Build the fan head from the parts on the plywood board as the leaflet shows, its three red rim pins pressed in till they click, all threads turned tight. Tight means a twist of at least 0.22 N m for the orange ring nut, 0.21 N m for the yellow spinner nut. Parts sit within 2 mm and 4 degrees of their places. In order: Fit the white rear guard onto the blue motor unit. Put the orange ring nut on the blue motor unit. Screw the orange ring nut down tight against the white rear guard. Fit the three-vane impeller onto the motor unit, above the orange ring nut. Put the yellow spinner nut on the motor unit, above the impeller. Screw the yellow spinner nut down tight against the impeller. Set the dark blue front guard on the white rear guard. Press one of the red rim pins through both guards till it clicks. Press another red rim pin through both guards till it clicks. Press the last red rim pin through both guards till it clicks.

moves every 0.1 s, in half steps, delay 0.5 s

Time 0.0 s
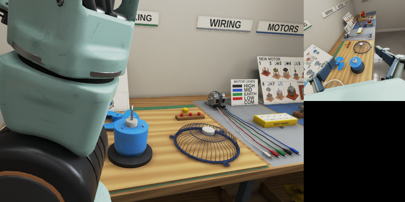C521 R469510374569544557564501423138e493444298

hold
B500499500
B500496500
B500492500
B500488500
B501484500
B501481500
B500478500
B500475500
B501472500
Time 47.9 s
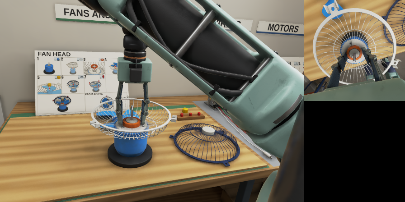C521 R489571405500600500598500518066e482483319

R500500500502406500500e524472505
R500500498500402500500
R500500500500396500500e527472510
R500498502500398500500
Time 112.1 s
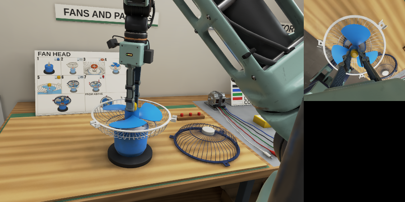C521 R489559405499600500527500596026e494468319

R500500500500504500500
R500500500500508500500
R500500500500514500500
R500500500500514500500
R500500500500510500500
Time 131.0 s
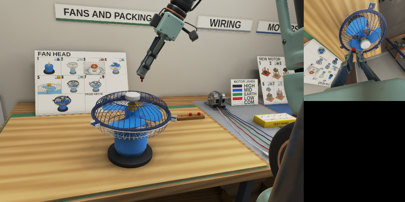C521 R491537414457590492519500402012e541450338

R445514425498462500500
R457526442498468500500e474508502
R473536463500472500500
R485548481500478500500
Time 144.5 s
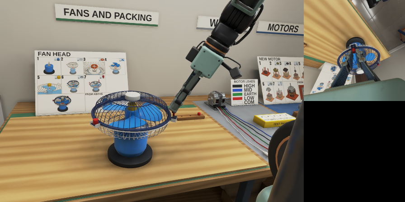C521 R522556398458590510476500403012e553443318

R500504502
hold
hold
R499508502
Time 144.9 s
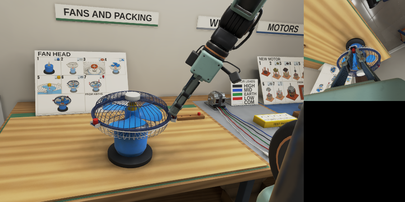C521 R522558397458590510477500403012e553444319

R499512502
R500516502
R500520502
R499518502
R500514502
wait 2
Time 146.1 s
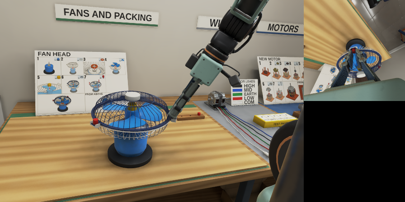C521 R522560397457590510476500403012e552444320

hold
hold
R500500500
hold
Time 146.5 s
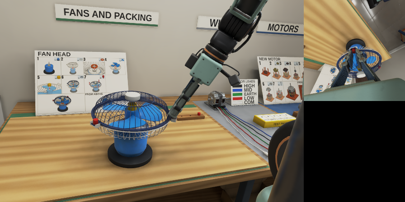C521 R522560397458590510477500403012e553444320

hold
hold
R500500500500500500520
hold
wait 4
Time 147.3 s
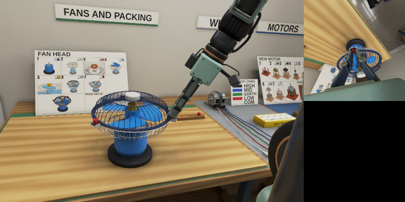C521 R522560397458590510476500403012e552444320

hold
hold
R500480500
R503464505500502500500
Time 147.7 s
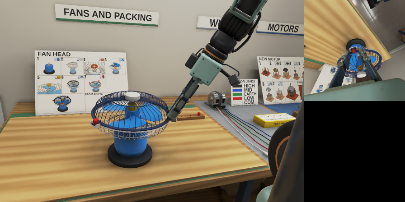C521 R522560397458590510476500403032e552444320

R513468528500514500500
R525482554500526500500
R537500575500536500500
R545512590500542502500
R546522596500546502500
R545526594500548500500
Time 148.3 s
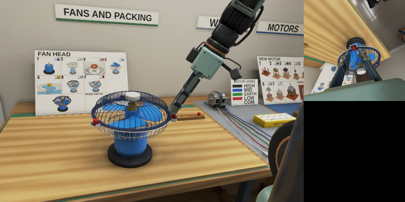C521 R523554400458590512472500404032e553443318

R545530592502548500500
R547534592502546500500
R547536592502546500500
R545538592502548500500
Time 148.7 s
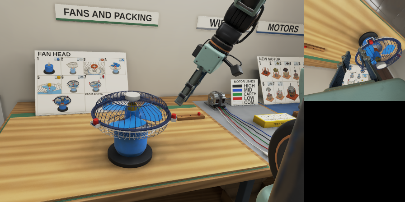C521 R532556418463590524445499417032e552446328

R543538591502548500500
R545540590501548498500e465546566
R544538588502546500500e460554565
R542538589502546500500e463560567
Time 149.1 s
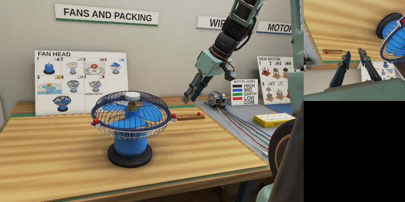C521 R542563438474590535419499441032e549451342

R544540586502544500500e465566566
R540540581502542500500e466570562
R532538571502536500500e472570554
R524536558501528498500
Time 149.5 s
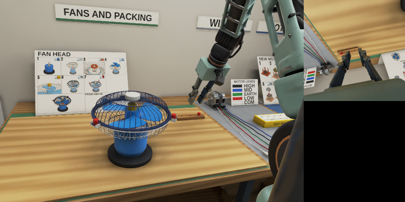C521 R552572458488590542404499473032e542462357

R516534539502516500500
R506532525502506500500
R503518512
R499506502
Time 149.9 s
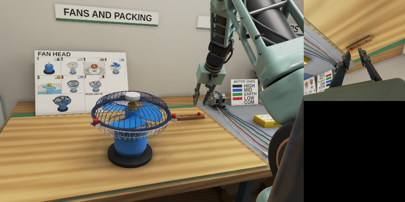C521 R561581476501590543400499504032e535477371

hold
hold
R502518510
R504536517
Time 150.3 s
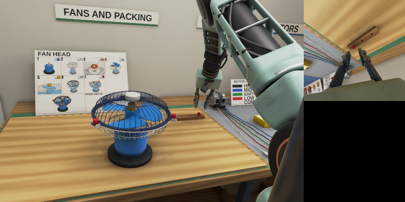C521 R563587482505590543401500511032e534485377

R505544519
R502534516
R502518510
hold
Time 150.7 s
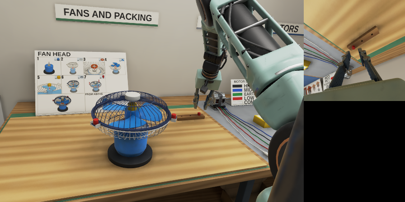C521 R563588483505590544401500511032e535486377

R498500500
R498500499500500500468
hold
hold
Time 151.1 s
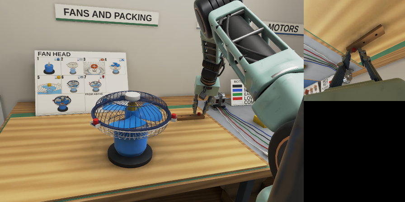C521 R564595486505590543401500511032e536493381

hold
hold
hold
hold
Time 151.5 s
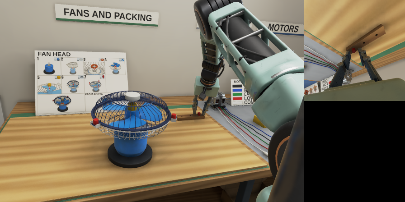C521 R564596486505590543401500511023e536493381

hold
R500480500
R495458497
R476446485500496500500
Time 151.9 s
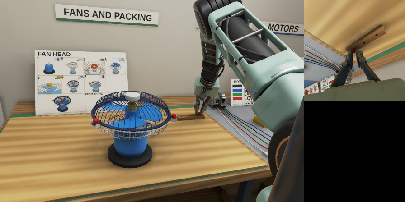C521 R564595486505590543401500511012e536492381

R452450473500494500500
R430452459500492500500
R420454451500490500500
R418458450500488500500e458454446
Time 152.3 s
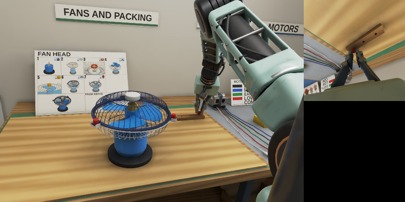C521 R563591486505590544401500511012e535490380

R414460449498488500500e460460444
R412460449498488499500e466462444
R413460447498488499500e470462444
R415462448498488500500e472466445
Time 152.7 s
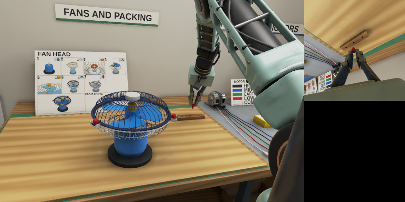C521 R550580478502589545400500505012e529478370

R414462449498488500500e474468443
R414462449500488500500e478472444
R416462450500488500500e480476445
R415460448498488500500e483478447
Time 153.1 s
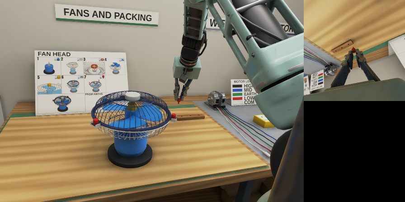C521 R531571466498590544400501496012e521469357

R414460449498488500500e485480448
R414462449500488500500e486484450
R415462448500488500500
R423466455500490500500
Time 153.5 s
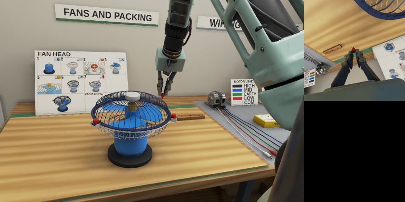C521 R511563455494589544401500486012e516463344

R433474461498492500500
R447488470498492500500
R461498476
R478512487
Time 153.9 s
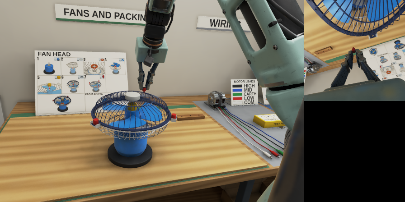C521 R493554444490590543403500477012e513459333

R493520498500498500500
R500516502
hold
R500500498
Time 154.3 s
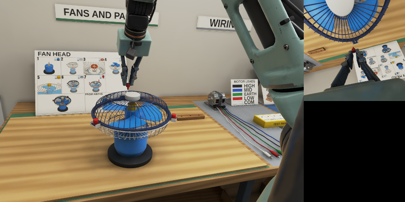C521 R481550437488590542404500472012e512458327

hold
hold
R499508502
R499516502
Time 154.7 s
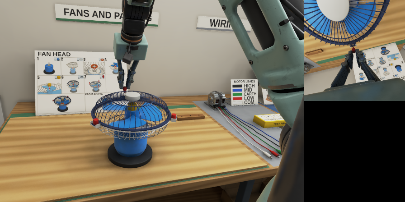C521 R480553436488590542404500471012e511458328

R500518502
R500516500
R500514500
R500512500
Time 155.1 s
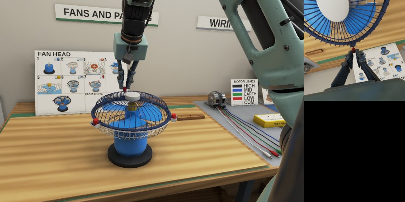C521 R480554436488590542404500472012e511458328

hold
R500508498
hold
hold
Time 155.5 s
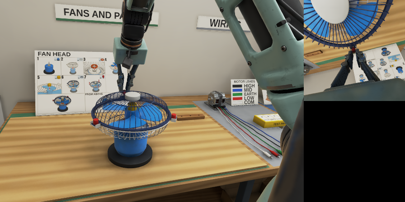C521 R479557437487590542404500472012e510459329

hold
R500512500
R500516500
R498518500500500500500
R500520500
R498524500
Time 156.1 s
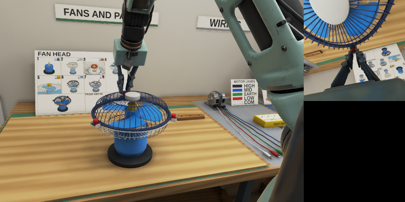C521 R480558437487590543404500472012e510459329

R498528500
R498530500
hold
hold
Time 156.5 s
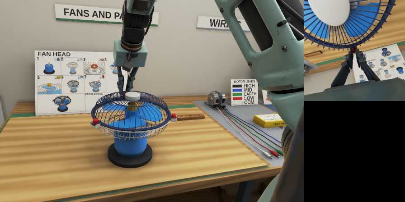C521 R480559436487589543404500472012e510459330

R500514500
R500506500
R500500500
R500496500
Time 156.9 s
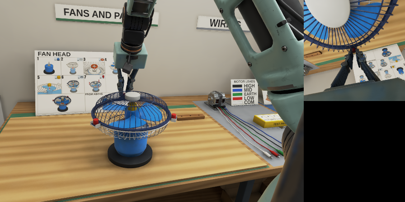C521 R480560436487589544404500472012e509460330

R500494500
hold
hold
R500500500500500500500
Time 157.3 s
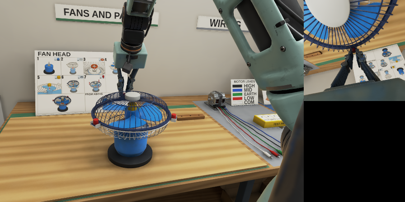C521 R480560436488590543404500472012e510460330

hold
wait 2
R500500500500500500520
hold
hold
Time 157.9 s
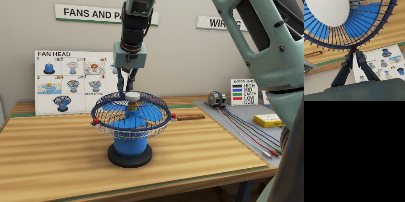C521 R480560436488590542404500472012e509460330

R501500498
hold
R500500500
hold
hold
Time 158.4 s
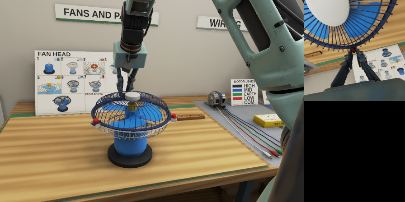C521 R480560437488590542404501472026e509460330

hold
R498476500
R497450505502498501540
R493428514505494503540
R487418524507492504540
R482412529511490503540
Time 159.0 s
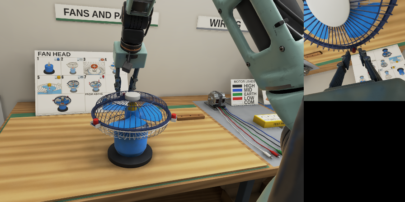C521 R480560436488590542404500472032e510460330

R479412532512488505540
R484430527509490504540
R490456519507494502540
R494476510504496501540
